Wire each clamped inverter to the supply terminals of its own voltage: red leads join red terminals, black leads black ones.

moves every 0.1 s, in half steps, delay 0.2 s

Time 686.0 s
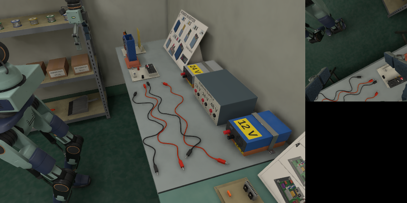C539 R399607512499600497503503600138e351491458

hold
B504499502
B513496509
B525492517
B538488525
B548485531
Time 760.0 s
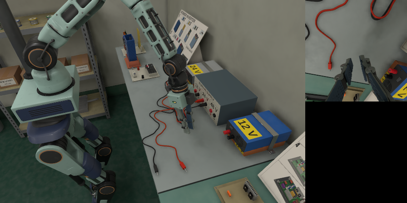C539 R526659399519597483567500574022e464525441

R476510424498536501500
R478516427499530498500
R478520437500520500500
R480518448500512500500
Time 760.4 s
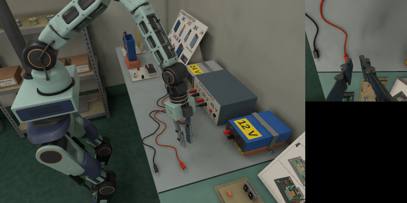C539 R520660381513597478586500552022e467528437

R489510471500506500500
hold
R501500502
hold
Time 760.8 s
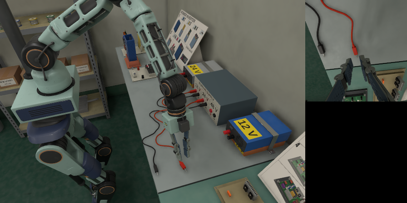C539 R517664370511597477591500542022e470531430

R500504500498500501508
R501520502
R501540504
R500554503
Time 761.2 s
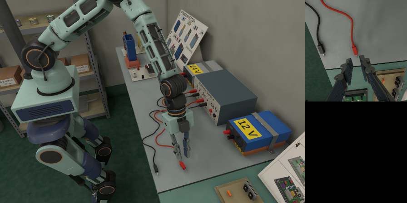C539 R517664370510597476591500541023e470532431

R498556501499498498500
R498546501
R501528502
R500512500
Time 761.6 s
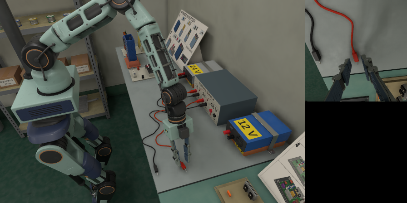C539 R517674371510596476591501542030e473538429

hold
hold
hold
R500500500500500500470
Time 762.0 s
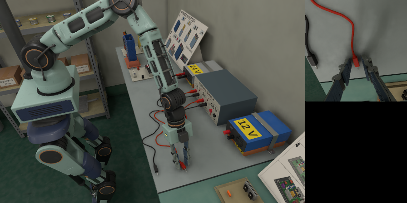C539 R517678371511596476591500542030e475540427

hold
hold
hold
hold
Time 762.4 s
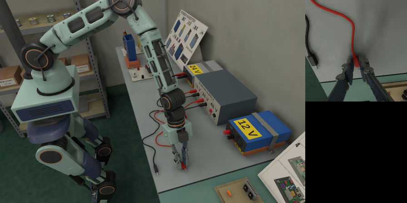C539 R517678371511596476591500542013e474540427

hold
hold
R501492502
R502484503
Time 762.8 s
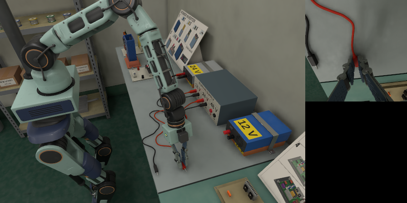C539 R517678371511596476591500542012e474540427

R505470504500496500500
R506456505500490500500
R509448509501480502500
R513444515501470502500
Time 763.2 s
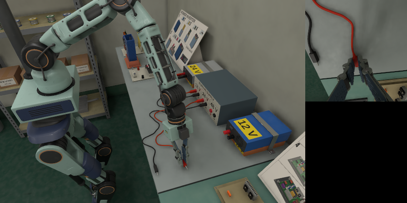C539 R517673372512596476590500544012e473538428

R518452519500464500500
R522468521500462500500
R529480526500460500500
R532488531501460502500
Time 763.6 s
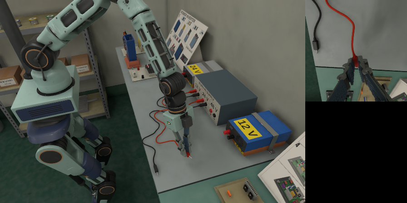C539 R520663375517596479577500564012e468528427

R532496531500462500500
R532500531502462499500
R532500528502462499500
R534500530500462500500
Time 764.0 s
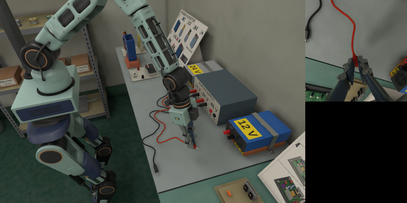C539 R527661382522597485555501584012e466525423

R532502531500462500500
R532502531500462500500e506508484
R532502528502462499500e506510484
R534502530502462499500e506512481
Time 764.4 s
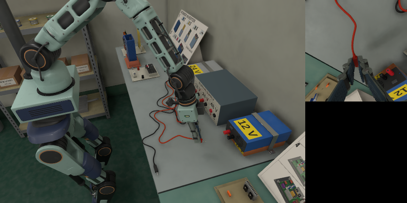C539 R534661388525597492528501596012e466525418

R534504530500462500500e507516478
R534506527500462500500e508518477
R536510523502462499500
R535516522502466499500
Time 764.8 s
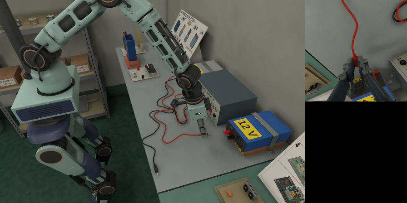C539 R542661395526597499499501600012e468528415

R534520517500474500500
R531522512500484500500
R519516509500492500500
hold
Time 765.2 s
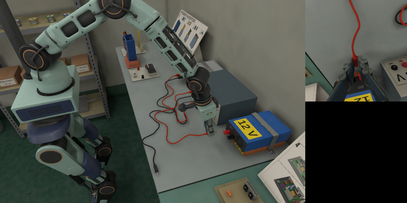C539 R549665400525597506476500597012e471534411

R500498500
hold
hold
hold
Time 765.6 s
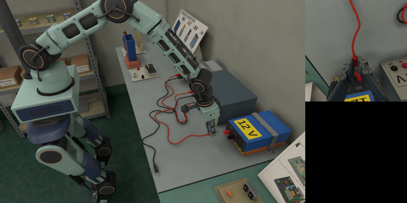C539 R551666400525597506474500597012e472537411

R512504499
R522510497500500497500
R526512499
R522510499
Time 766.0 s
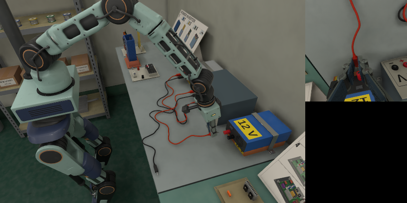C539 R553667400525597506474500597012e473538411

R518504502
R514502502
R511500502
R510500503
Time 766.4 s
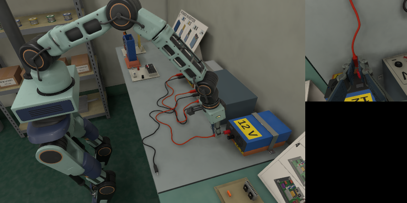C539 R557669400526596507474500597012e475543411

hold
hold
hold
R514502502500500497500
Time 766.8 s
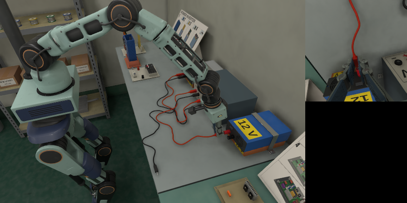C539 R558669400526596507474500597012e475544411

R521502505
R523502505499500496500
R526502506501500494500
R530502508501500494500
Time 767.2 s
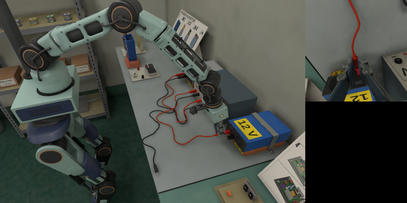C539 R560669401526596507474500597012e476545411

R533504508501500492500
R536504509502500489500
R535504507501500487500
R526504506500500490500
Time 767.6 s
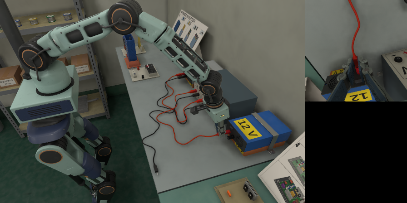C539 R561669401527596508474500597012e476547411

R517502503499500496500
R507500500500500500500
R499500498498500501500
R497500500498500501500
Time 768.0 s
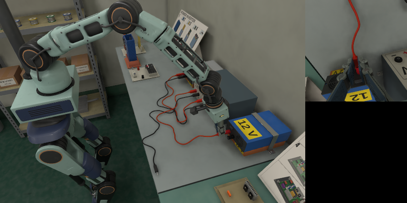C539 R561669401527596507474500597012e476546411

hold
hold
R499500498501500502510
R500500500
hold
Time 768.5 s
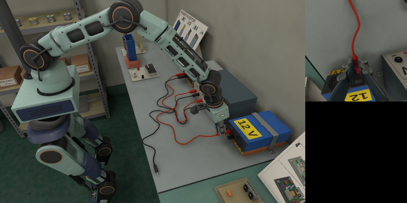C539 R561669401527596507474500597012e476545411

hold
R500494500
R496486498
R488472496
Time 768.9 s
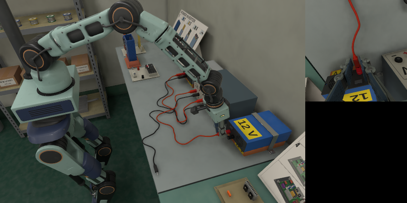C539 R561669401526596507474500597022e476546411

R479464495500502500500
R466464487500510500500
R452470480498518501500
R445482475498528501500
